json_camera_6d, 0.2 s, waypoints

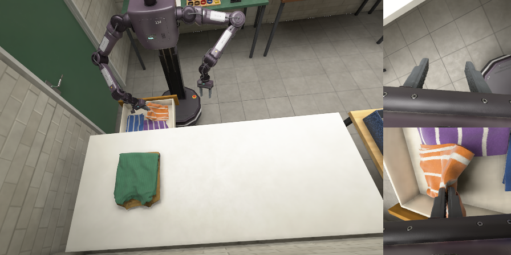R -363 -152 1513, 57 32 76, -82 29 49, 3. L 106 -242 1362, 8 77 63, -86 -26 44, 60. Base. Camera 2014, -9 -45 -89
{"right": {"position": [-0.363, -0.152, 1.513], "rotation": [0.064, 0.902, -0.427, -0.818, 0.293, 0.494], "gripper": 0.003}, "left": {"position": [0.106, -0.242, 1.362], "rotation": [-0.503, 0.580, -0.640, -0.860, -0.264, 0.437], "gripper": 0.060}, "base": [0.000, 0.000, 0.000]}

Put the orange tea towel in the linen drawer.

{"right": {"position": [-0.372, -0.146, 1.526], "rotation": [0.073, 0.901, -0.427, -0.811, 0.303, 0.500], "gripper": 0.002}, "left": {"position": [0.106, -0.242, 1.363], "rotation": [-0.503, 0.580, -0.641, -0.860, -0.264, 0.436], "gripper": 0.060}, "base": [0.000, 0.000, 0.000]}
